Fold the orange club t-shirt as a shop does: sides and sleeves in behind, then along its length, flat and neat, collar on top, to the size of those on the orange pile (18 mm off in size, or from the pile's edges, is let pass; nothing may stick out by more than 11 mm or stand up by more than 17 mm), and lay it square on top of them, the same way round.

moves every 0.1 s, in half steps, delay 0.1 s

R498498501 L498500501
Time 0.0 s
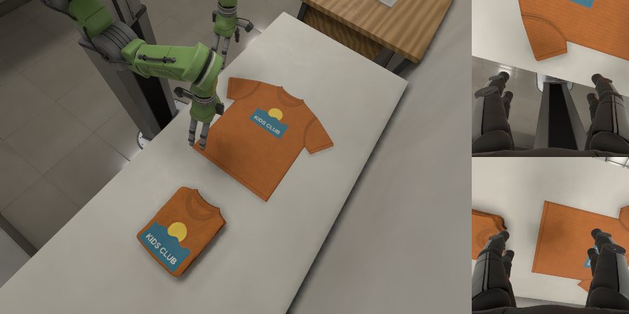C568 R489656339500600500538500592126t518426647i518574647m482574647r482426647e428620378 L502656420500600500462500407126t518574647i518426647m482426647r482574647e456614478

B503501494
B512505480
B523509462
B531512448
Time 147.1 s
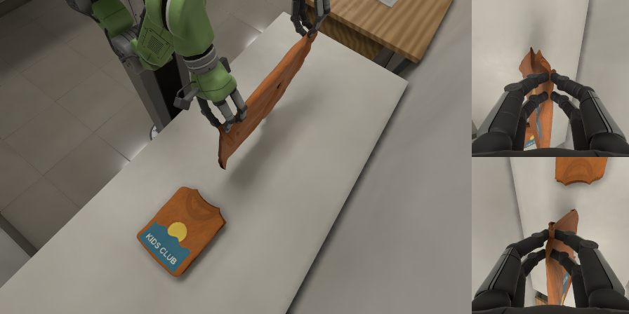C568 R504614318535590473428544554001t519494648i518511647m482504647r482488647e444614370 L563611396535590474572456446000t519506648i518491648m482490648r482506648e502609450

hold
hold
hold
hold
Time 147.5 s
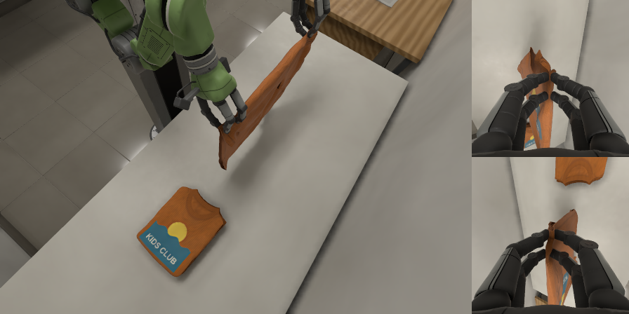C568 R504614318535590473428544554001t519494648i518511647m482504647r482488647e444614370 L563611396535590474572456446000t519506648i518491648m482490648r482506648e502609450

hold
hold
hold
hold
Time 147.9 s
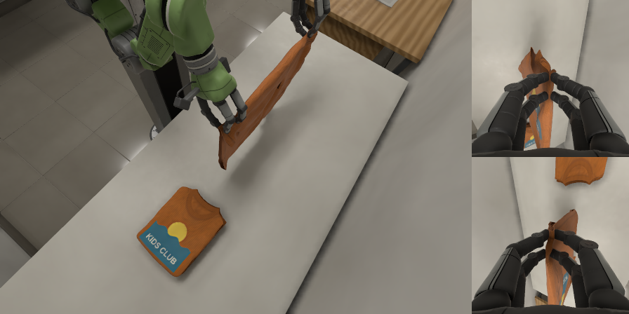C568 R504614318535590473428544554001t519494648i518511647m482504647r482488647e444614370 L563611396535590474572456446000t519506648i518491648m482490648r482506648e502609450

hold
R501500504500498500500 L499498506
R502500506 L500498507
R502498509 L502500509
R500498510e496498505 L503500510
R501498512e493498508 L502500513
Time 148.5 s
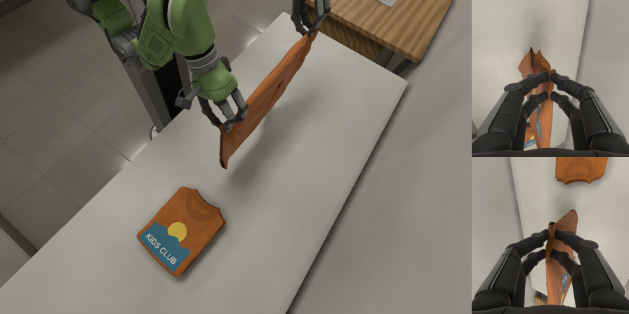C568 R505614319535590474428544554001t519494648i518511647m482504647r482488647e443614371 L563611398535590474572456446000t519506648i518491648m482490648r482506648e501609451

R501498512e493498508 L502500516
R498500514e492498509 L501500517
R498502517e490500510 L498502517
R496502518e488502511 L495504519
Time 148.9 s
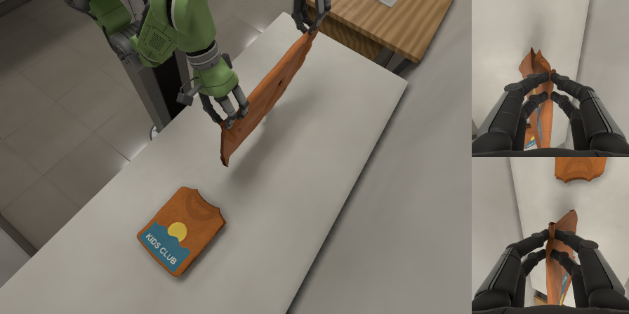C568 R505615321535590474428544554001t519494648i518511647m482504647r482488647e442613373 L564611400535590474572456446000t519506648i518491648m482490648r482506648e500609452

R492504516e485502514 L492506519
R491508517e484502515 L490508520
R488510517e482504516 L489510518501500502500
R486512518503500500500e479502516 L486512518
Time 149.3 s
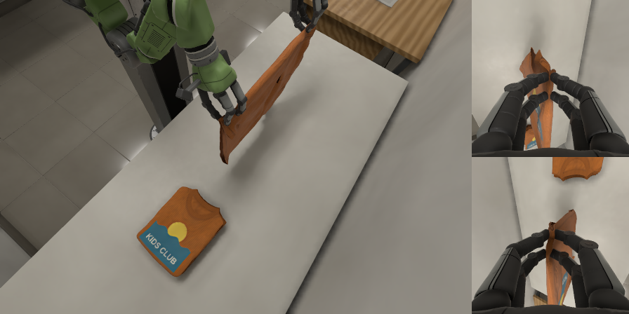C568 R504616325535590474428544554001t519494648i518511647m482504647r482488647e438614376 L563613404535590474572456446000t519506648i518491648m482490648r482506648e498611455

R483512518e481502515 L483514518502500503500
R481516517502500503500 L482518519502500503500
R481520517 L482518519502500503500
R479524519504500505500e476502518 L479522519504500505500
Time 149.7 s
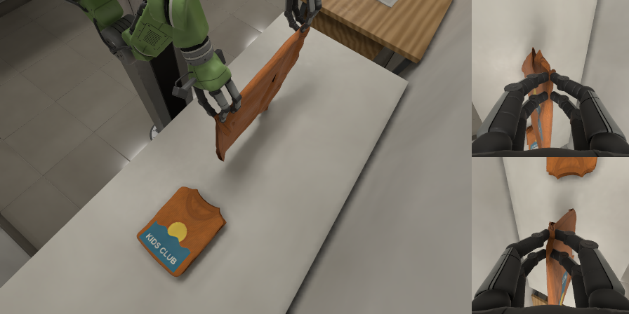C568 R500619328534591475427542554001t519494648i518511647m482504647r482488647e434615379 L560616408533591475573458446000t519506648i518491648m482490648r482506648e494612458

R477526520504500505500e473498521 L479524519504500505500
R476526521505500506500 L477528520504500505500
R475530519505500506500 L476530521504500505500
R475532519505500506500 L473532521505500506500
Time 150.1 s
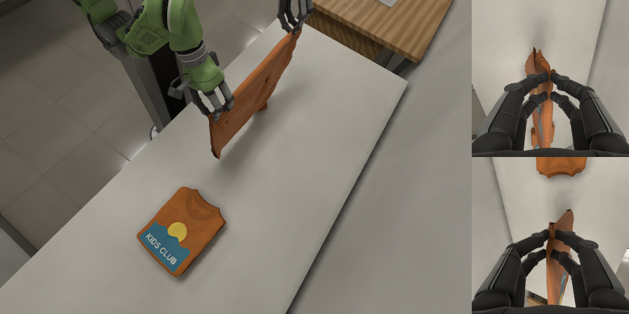C568 R496625332530593478426537555001t519494648i518511647m482504647r482488647e429615384 L555622412530593477574462445000t519506648i518491648m482490648r482506648e489615462

R473534521505500506500 L471534522505500506500
R471536522505500506500 L471536522505500506500
R470540523505500506500 L470540523506500508500
R468542524506500508500 L470542523506500508500
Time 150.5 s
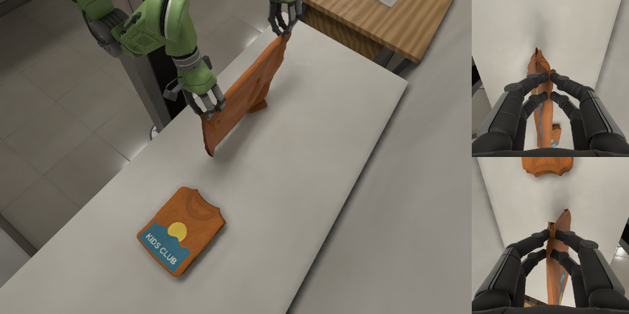C568 R490633337526595481424532557001t519494648i518511647m482504647r482488647e423618388 L549630416526595481576468443000t519506648i518491648m482490648r482506648e483617466

R468542524506500508500 L468542524506500508500
R465544524506500508500 L467544525506500508500
R465546524504500509500 L467544525506500508500
R467546525507500510500 L467546525507500510500
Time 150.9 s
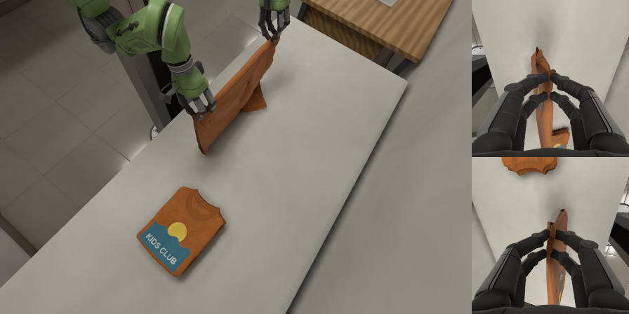C568 R483642342521597485422526558001t519494647i518511647m482504647r482488647e416620393 L542639422520597485577474442000t519506648i518491648m482490648r482506648e477620471

R467544525506500508500 L467544525507500510500
R469540521506500508500 L470540523506500508500
R473536521505500506500 L473536521505500506500
R476530518505500506500e482508516 L476532518505500506500
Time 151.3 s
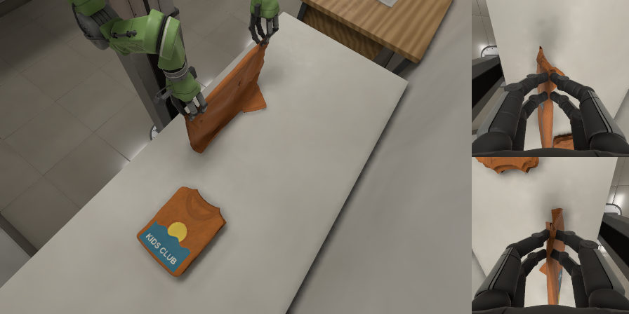C568 R476652347515598489421518559001t519494647i518511647m482504647r482488646e411621398 L535648427515598489579482441000t519506648i518491648m482490648r482506648e471621476

R481526515504500505500 L481526515504500505500
R486520511504500505500 L486520511502500503500
R490514507 L489514508502500503500
R494508505 L494508505
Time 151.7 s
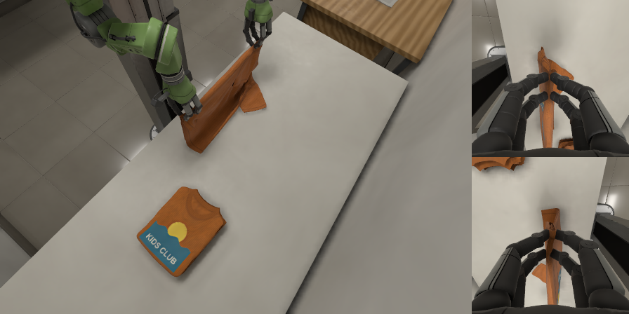C568 R472657350512599492421514559001t519494647i518511647m482504647r482488646e408622400 L531653430512599491579485441000t519506648i518491648m482490648r482506648e468622478

hold
hold
hold
hold
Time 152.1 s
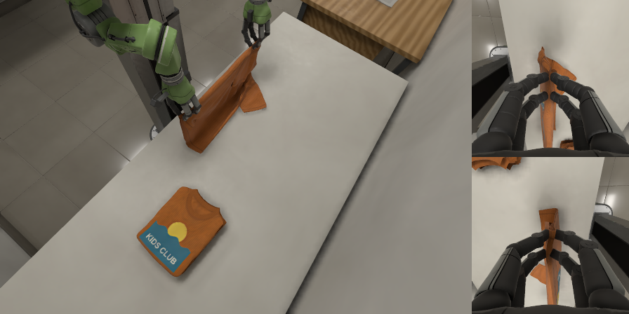C568 R471657351512599492421514559001t519494647i518511647m482504647r482488646e408622400 L531654430511599492579486441000t519506648i518491648m482490648r482506648e468622478

hold
R502502499 L502500499
hold
hold
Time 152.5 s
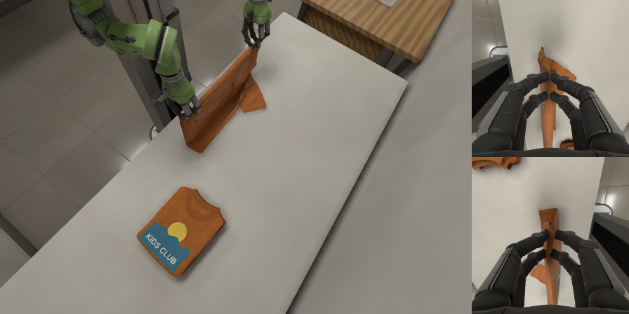C568 R472658350512599492421514559001t519494647i518511647m482504647r482488646e408622400 L531654430511599492579486441000t519506648i518491648m482490648r482506648e468622478

hold
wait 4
R496504501500500503500 L494506505501500502500
R492510503502500506500 L484512509502498503500
R492514506505500506500 L481516512504498505500
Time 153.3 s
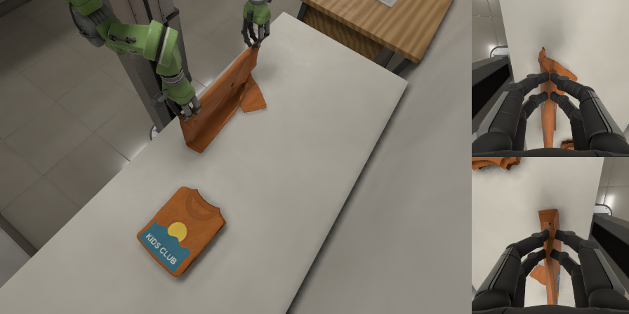C568 R471659351509599492420512559001t519494647i518511647m482504647r482488646e408622400 L529655431510599493580488441000t519506648i518491648m482490648r482506648e467622479

R494516505504500505500 L484518512505500506500
R495518504504500505500 L486518511505500506500
R498518501504500505500 L490518507504500505500
R503514498504500505500 L498514501502500503500
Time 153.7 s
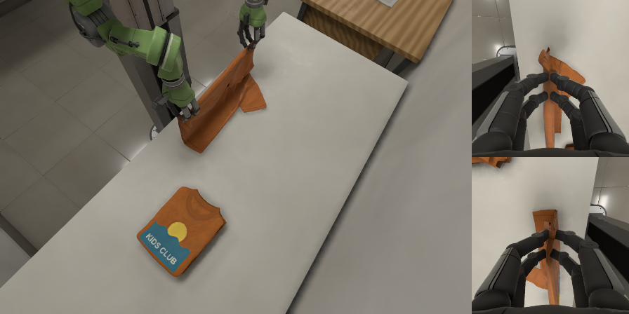C568 R470662352506600495420508559001t519494647i518511647m482504647r482488646e408622400 L526659433506600496580492441000t519506648i518491648m482490648r482506648e465622480

R508510494e516516488 L506510495502500503500e503500498
R514510489502500503500 L513510490504500505500e519500483
R518512487505500506500 L518514487505500506500
R522516483506500508500 L524518482506500508500
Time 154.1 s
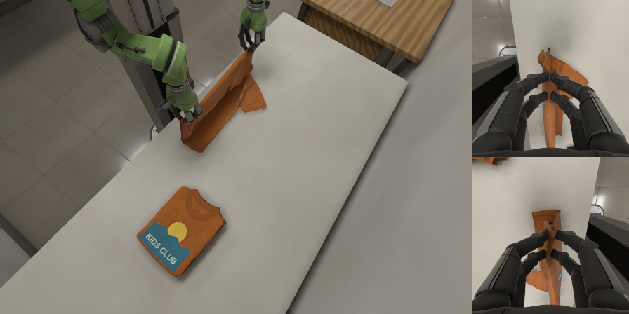C568 R472665350503600498420503560001t519494647i518511647m482504647r482488646e412624396 L528662432503600498580497440000t519506648i518491648m482490648r482506648e469622478

R525518481506500508500 L527522479506500508500
R529522478507500510500 L529522478506500508500
R529524478507500510500 L531526479507500510500
R529524478507500510500 L530526477506500511500
